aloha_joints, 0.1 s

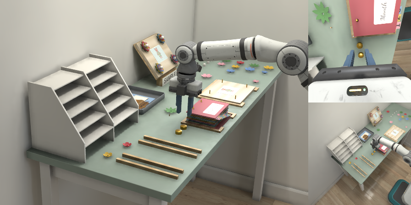R joints 4 44 60 0 77 -91, 732 -43 73, 0 0 -100, -100 5 0, 32. Torso joints 352. Base. Camera 153 1552 823, 37 -84 -39, -91 -41 3
[0.063, 0.763, 1.039, 0.000, 1.338, -1.582, 0.29, 0.352, 0.000, 0.000, 0.000]

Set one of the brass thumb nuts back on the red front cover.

[0.062, 0.759, 1.047, -0.001, 1.331, -1.580, 0.29, 0.352, 0.000, 0.000, 0.000]
